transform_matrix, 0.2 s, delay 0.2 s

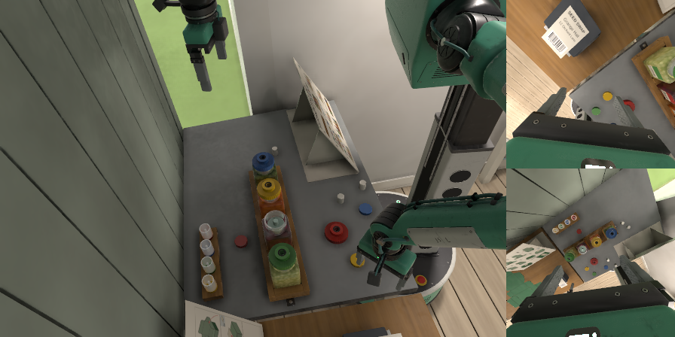R 592 187 613, 0 0 -100, -20 -98 0, 110. L 244 497 216, 0 0 -100, 76 -65 0, 92. Base. Camera 430 874 1062, 11 -65 -75, -99 -2 -13
right matrix: 0.979 -0.201 0.005 0.592 -0.201 -0.980 -0.001 0.187 0.005 0.000 -1.000 0.613; gripper: 0.110
left matrix: 0.647 0.763 0.002 0.244 0.763 -0.647 0.004 0.497 0.005 -0.001 -1.000 0.216; gripper: 0.092
base: 0.000 0.000 0.000

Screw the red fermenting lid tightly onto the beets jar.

right matrix: 0.979 -0.202 0.004 0.594 -0.202 -0.979 -0.001 0.187 0.004 0.000 -1.000 0.613
left matrix: 0.395 0.919 0.005 0.267 0.919 -0.395 0.008 0.414 0.009 0.001 -1.000 0.164
